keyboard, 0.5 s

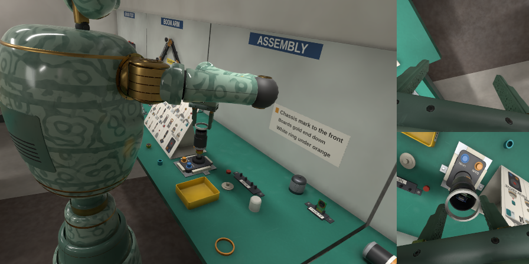R 47 421 940, 0 100 1, -94 0 35, 57. L -489 443 1256, -1 100 0, -99 -1 10, 110. Base. Camera 623, 3 44 90, 100 -8 0

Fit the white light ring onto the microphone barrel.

R> f5 s2 x5
